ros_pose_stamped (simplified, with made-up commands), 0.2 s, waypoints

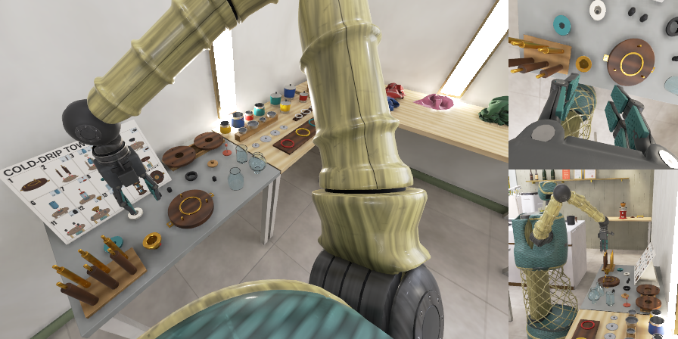R 571 -34 247, 0 0 -100, 7 -100 0, 55. Camera 114 -54 670, 56 -47 -68, -64 -77 0
pose: {position: {x: 0.5710, y: -0.0345, z: 0.2475}, orientation: {x: 0.999, y: 0.033, z: 0.002, w: 0.002}}
gripper: {position: 0.0553}

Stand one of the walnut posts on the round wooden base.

pose: {position: {x: 0.5560, y: 0.0169, z: 0.2334}, orientation: {x: 0.999, y: 0.047, z: 0.000, w: -0.001}}
gripper: {position: 0.0405}
